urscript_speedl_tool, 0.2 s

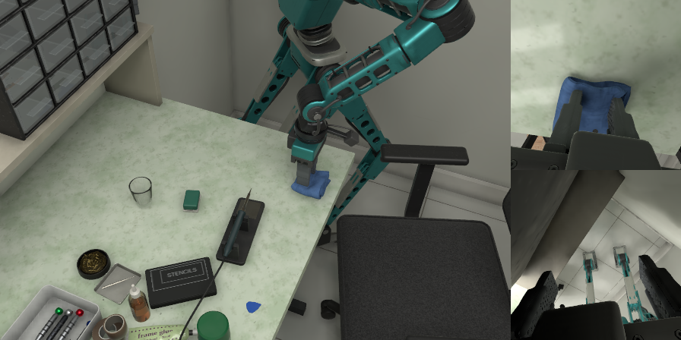R -310 678 1208, 0 100 0, -36 0 93, 94. L 110 922 861, -1 100 0, 40 1 91, 32. Camera 1710, 0 73 69, 100 1 0

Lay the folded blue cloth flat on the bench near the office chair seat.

speedl(in_tool([0.000, 0.000, 0.000, 0.00, 0.00, 0.00]), a=5) # right
rq_move(0) # right
speedl(in_tool([-0.001, 0.001, -0.006, 0.00, 0.00, 0.00]), a=5) # left
rq_move(169) # left
